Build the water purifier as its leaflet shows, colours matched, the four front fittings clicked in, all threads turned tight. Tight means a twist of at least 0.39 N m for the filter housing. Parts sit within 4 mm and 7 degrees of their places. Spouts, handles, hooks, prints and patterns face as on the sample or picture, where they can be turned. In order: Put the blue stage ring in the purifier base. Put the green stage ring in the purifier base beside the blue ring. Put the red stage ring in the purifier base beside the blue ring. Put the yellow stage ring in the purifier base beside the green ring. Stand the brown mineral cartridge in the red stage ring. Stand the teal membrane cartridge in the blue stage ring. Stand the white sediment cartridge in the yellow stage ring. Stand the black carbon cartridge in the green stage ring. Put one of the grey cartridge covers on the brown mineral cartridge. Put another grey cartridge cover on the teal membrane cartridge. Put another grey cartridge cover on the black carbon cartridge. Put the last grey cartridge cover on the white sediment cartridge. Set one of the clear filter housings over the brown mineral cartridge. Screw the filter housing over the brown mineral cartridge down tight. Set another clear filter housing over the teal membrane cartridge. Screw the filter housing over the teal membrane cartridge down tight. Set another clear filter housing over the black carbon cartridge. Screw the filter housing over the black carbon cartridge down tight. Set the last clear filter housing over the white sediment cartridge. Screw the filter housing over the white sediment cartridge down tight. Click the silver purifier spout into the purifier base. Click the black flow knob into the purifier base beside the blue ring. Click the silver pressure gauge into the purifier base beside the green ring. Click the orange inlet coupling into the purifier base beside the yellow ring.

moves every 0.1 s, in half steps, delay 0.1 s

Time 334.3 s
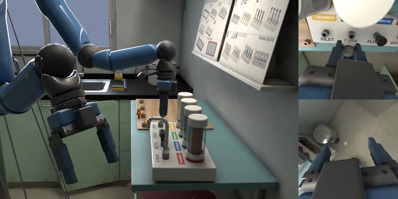C516 R473575368536588470437500423094e395557432 L514589493500600501490501401032e439538521

L502524494
L500514500
hold
hold
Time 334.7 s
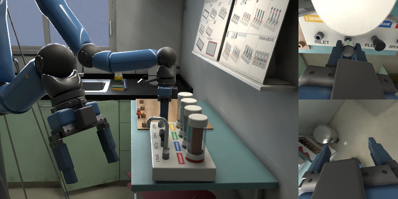C516 R473575369536588470437500423094e395557432 L515593492500600500491500400032e440538520

hold
L498502500
L498506502498500498500
L498508502
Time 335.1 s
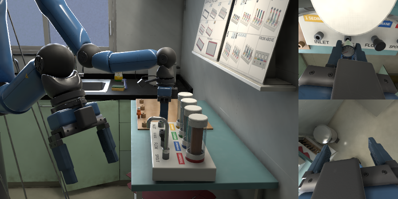C516 R473575369536588470437500423094e395557432 L514593491501600500491500400032e439538520

L498508502
L498510500
L500510500
L500510500
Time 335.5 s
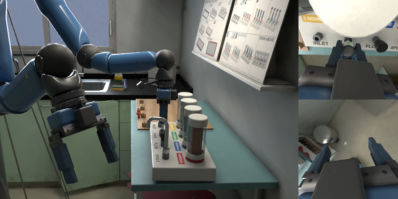C516 R473575369536588470437500423094e395557432 L514596492501600499491499400032e438539521

L500510500
L500512500
L500518500
L502514500
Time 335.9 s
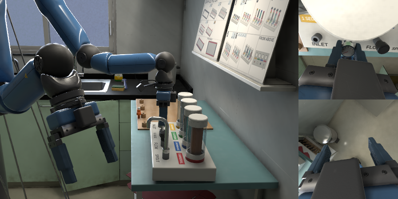C516 R472575369536588470437500423094e395557432 L514598492501600499491499400032e439539521

L502510500
L500510500
L500508500
L500510500
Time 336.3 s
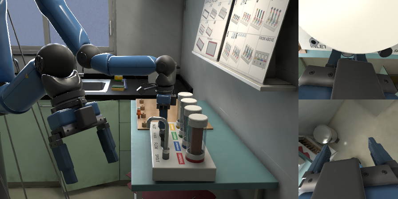C516 R473575369536588470437500423094e395557432 L514601492501600499491499400032e439539521

L498512502
L498514502
L496518502
L496524502
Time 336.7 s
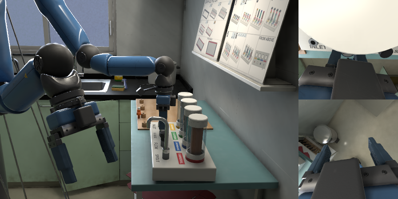C516 R472575369536588470437500423094e395557432 L514601492502600499491499400032e438539521

L494528502
L494532504
L492536504
L492540504
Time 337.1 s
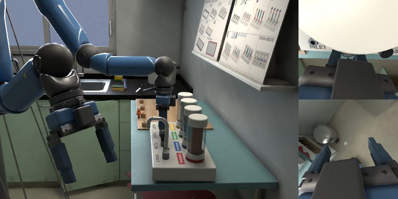C516 R472575369537588470437500423094e395557432 L514601492502600499491499400032e439539521

L490546504
L490550504
L504504500500500502500
L502502500500500504500
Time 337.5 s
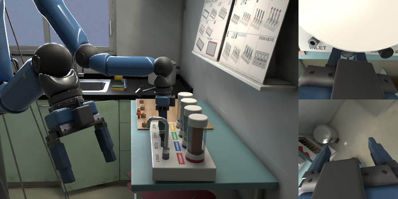C516 R472575369537588470437500423094e395557432 L514602492504600499490499400032e438539521

R506500500
hold
hold
hold
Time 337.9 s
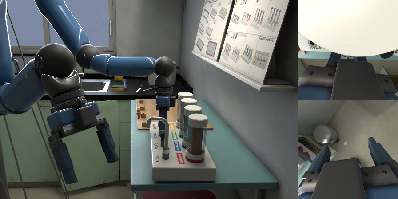C516 R473575369536588470437500423094e395557432 L514602492502600499490499400032e438539521

L500498500500500502500
L502494500
hold
hold
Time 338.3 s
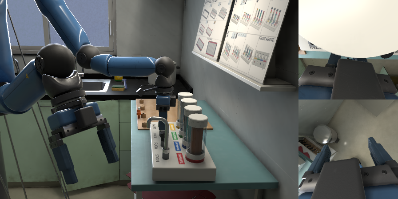C516 R473575369536588470437500423094e395557432 L514602492501600499490499400032e438539521

L498498500500500500500
hold
hold
hold
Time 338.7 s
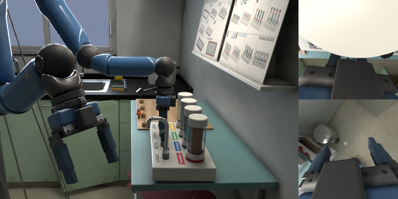C516 R473575369536588470437500423094e395557432 L514602492502600499490499400032e438539521

L498498500500500500510
hold
hold
hold
L500500500
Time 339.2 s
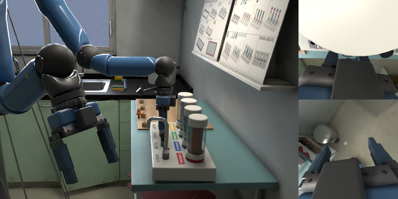C516 R473575369536588470437500423094e395557432 L514601492502600499490499400042e438539521

hold
hold
L500484500
L500464502
L500444508500498500500
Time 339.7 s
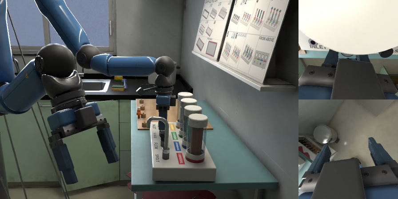C516 R473575369536588470437500423094e395557432 L514600492501600499490499400042e438539521

L495432518500498502494
L484438545
L475456573502500500487
L469478589
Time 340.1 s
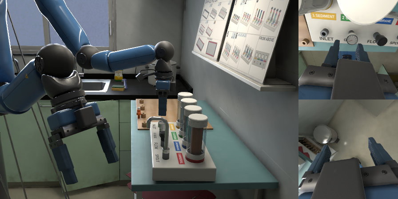C516 R473576368536588470437500423094e395557432 L512587497501600499491499400042e437540523

L465494595500498502495
L465506597
L465510597
L465510595
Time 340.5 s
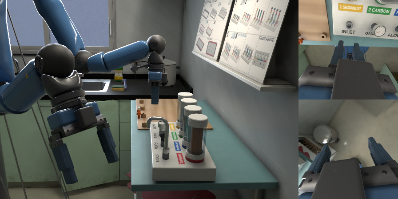C516 R473575369536588470437500423094e395557432 L505584517501600499492499400025e429547532

L467510595502498500500
L467510595
L465510595
L465512595502500502500
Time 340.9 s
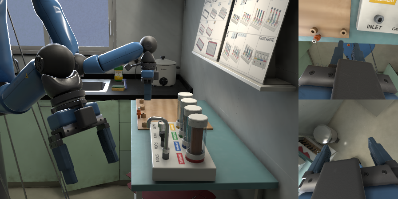C516 R473575369536588470437500423094e395557432 L498587539501600499493499400025e420551540

L467514593
L471526585502498502500
L475540575
L482548551
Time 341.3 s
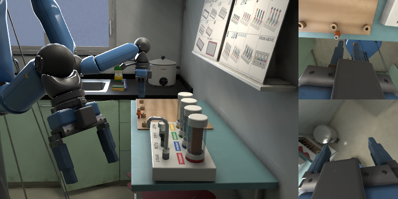C516 R473575369536588470437500423094e395557432 L490591559500600500493500400025e415553545

L491546524
L496536508
L498524502
L500512500
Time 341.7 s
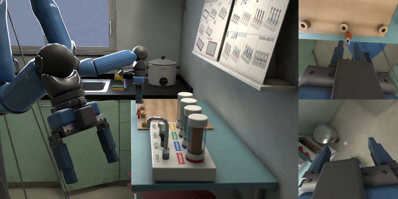C516 R473575369536588470437500423094e395557432 L488600567500600500494500400025e412554547

hold
hold
hold
L500512500
L500524500
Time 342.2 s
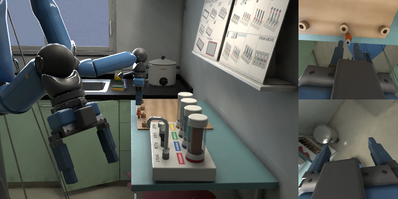C516 R473575369536588470437500423094e395557432 L488602567500600500494500400025e411554546

L498530500
L500532500
L500532500498500500500
L500526500
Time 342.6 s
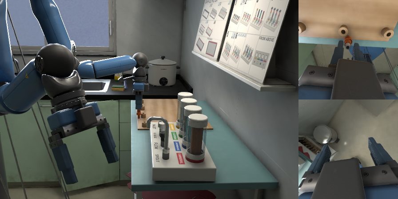C516 R473575369536588470437500423094e395557432 L488608567499600500494500400025e411554546

L500514500500500498500
hold
hold
L500500500500500500484
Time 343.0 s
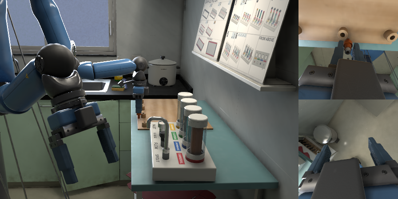C516 R473575369536588470437500423094e395557432 L488612567500600500494500400025e410554546

L500500500
hold
hold
hold
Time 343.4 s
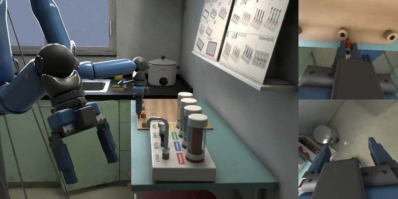C516 R473575369536588470437500423094e395557432 L488612567500600500494500400016e410554546

hold
L500486500
L500468498
L504452490
L509442478500502500500
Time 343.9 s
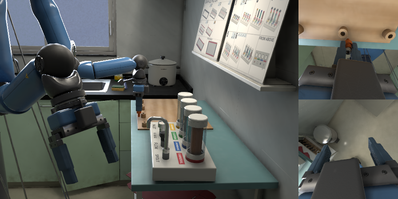C516 R473575369536588470437500423094e395557432 L488609566500600500494500400015e411554546

L522448453
L536460429500504502500
L541470417
L541474415498504500500
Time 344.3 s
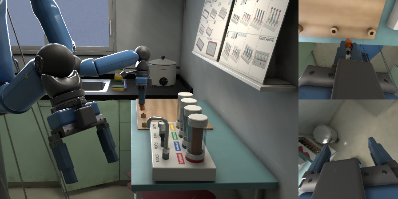C516 R473575369536588470437500423094e395557432 L493598556500600500492500400015e415553544

L541474415498504498500
L541474415500504498500
L541474417500504500500
L539474417498504500500
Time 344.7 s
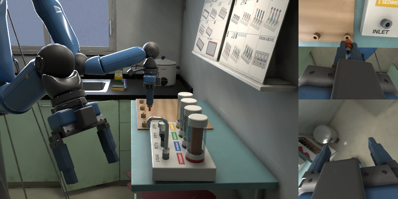C516 R473575369536588470437500423094e395557432 L502592537500600500489500401015e424549539

L539476419498504500500
L537484425
L528502443500502500500
L517520463
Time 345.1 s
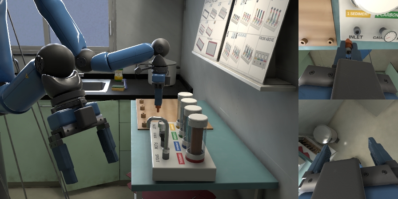C516 R473575369536588470437500423094e395557432 L511587519500600500486500401015e434544532

L507524482
L502520496498502498500
L498512502
L498504502500500500500
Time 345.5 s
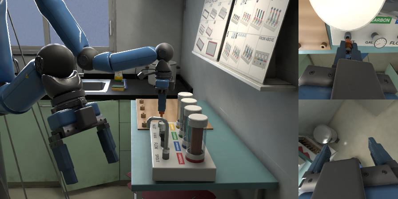C516 R473575369536588470437500423094e395557432 L513592514500600500485500401015e435543530

L500500500
hold
hold
L500504500498500500500
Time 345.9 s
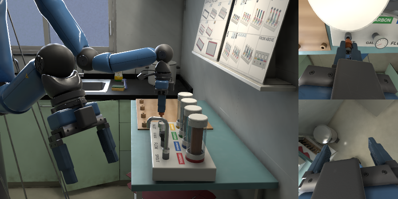C516 R473575369536588470437500423094e395557432 L513593514500600500485500401015e435543530

L498508502
L498510502498500500500
L500510500
L500510500
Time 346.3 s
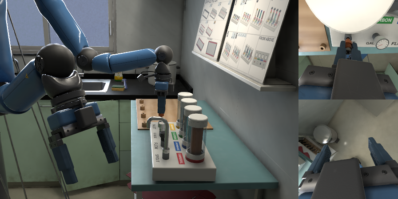C516 R473575369536588470437500423094e395557432 L513594514500600498485498401015e435543531

L500510500
L500512500
L500510500
L500510500
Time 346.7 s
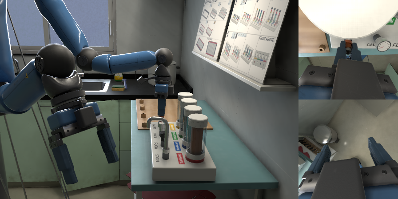C516 R473575369536588470437500423094e395557432 L513597514500600498485498401015e435543531

L500512500
L500516500
L500520500
L500520500
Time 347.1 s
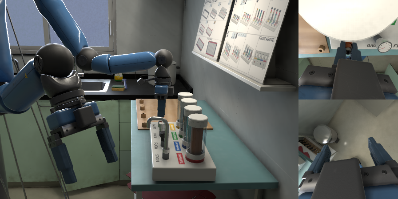C516 R472575369536588470437500423094e395557432 L513598514500600498485498401015e435543531

L500520502
L498522502
L498526502
L496530502
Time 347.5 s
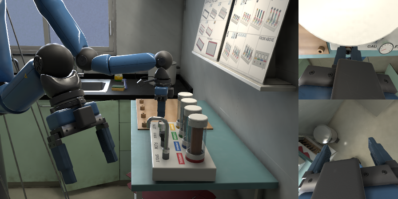C516 R472575369537588470437500423094e395557432 L513599514500600498485498401015e435543531

L496534502
L494538502
L494542502500500504500
L492546502
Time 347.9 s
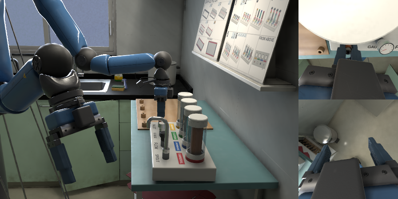C516 R472575369537588470437500423094e395557432 L513600514501600498485499401015e434543531

L492546502
L490546502
L504504500500500502500
R508502502
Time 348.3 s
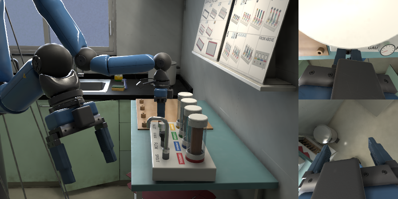C516 R472575368537588470437500423094e395557432 L513601514502600499485499401016e434543531

L502502500
hold
hold
hold
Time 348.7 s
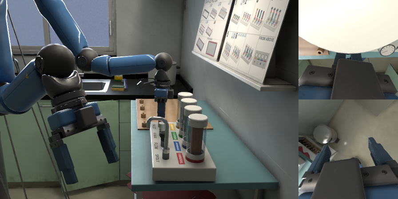C516 R473575369536588470437500423094e395557432 L513601514500600499485499401015e434543531

L500498500500500502500
L500494500
L500492500
hold
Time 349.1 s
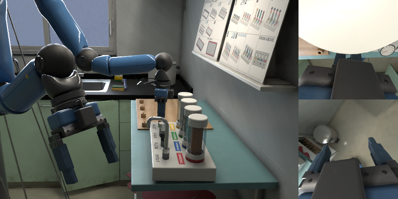C516 R473576369536588470437500423094e395557432 L513601514500600499485499401015e434543531

hold
L498498500
hold
hold
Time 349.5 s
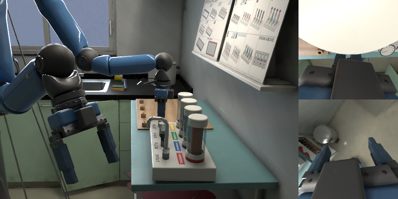C516 R473575369536588470437500423094e395557432 L513601514500600499485499401015e434543531

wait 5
L500500500500500500510
hold
hold
hold
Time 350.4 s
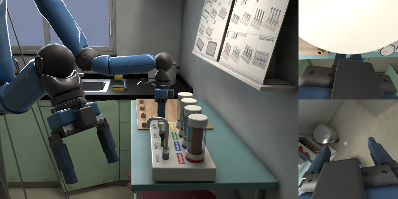C516 R473575369536588470437500423094e395557432 L513601514500600499485499401015e435543531

hold
hold
hold
L498498500
hold
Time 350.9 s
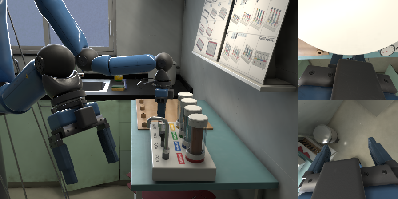C516 R473576369536588470437500423094e395557432 L513601514500600499485499401025e435543531

hold
L500498500
L500484500
L502466500
L500448502498498498500
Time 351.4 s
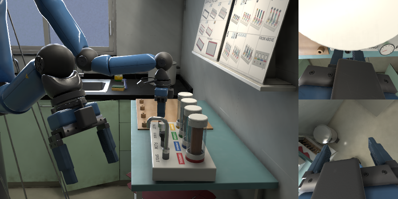C516 R473576369536588470437500423094e395557432 L513599514500600499485499401025e434543531

L494440510498496494532
L475450535500492486500
L458466560499488480540
L447484574499486478500
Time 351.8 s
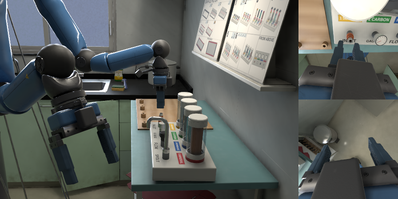C516 R473576369536588470437500423094e395557432 L511588518506600498488498401025e430546533

L445494578499486478500
L447498574501486478500
L452498568501488480500
L460498555501490484500
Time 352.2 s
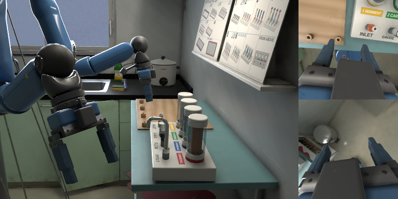C516 R473575369536588470437500423094e395557432 L499585534523597499499499400065e410554539

L469500543502492488500
L479500531502496492500
L487500520502498496500
L494500510500498498500
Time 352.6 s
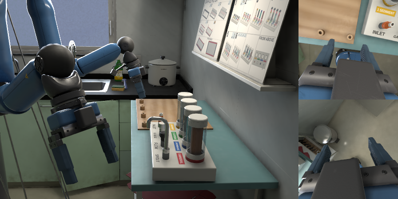C516 R473576369536588470437500423094e395557432 L492585544533594501504499400065e398557541

hold
hold
hold
hold
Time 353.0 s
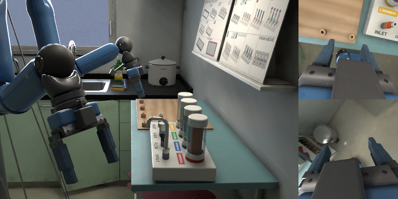C516 R473576369536588470437500423094e395557432 L491585545534594501505499400065e397557541

hold
hold
hold
hold
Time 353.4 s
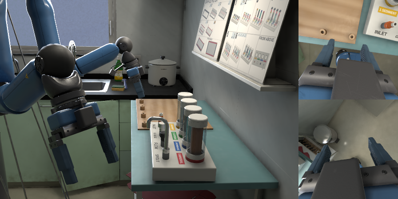C516 R473576369536588470437500423094e395557432 L491585545534594501505499400065e397557541

hold
hold
hold
hold
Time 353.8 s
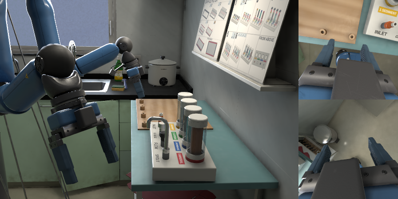C516 R473576369536588470437500423094e395557432 L491585545534594501505499400065e397557541

done
